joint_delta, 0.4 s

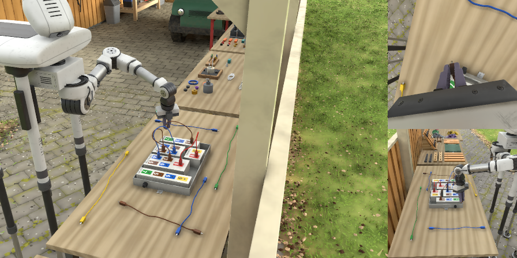R joints -95 106 100 119 87 84 -149, 555 297 97, -12 19 -98, 81 59 1, 12. Torso joints 683. Base. Camera 1152 -1315 1026, -24 84 -48, 96 28 2

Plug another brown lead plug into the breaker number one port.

R464435430495424434504488 B500500500
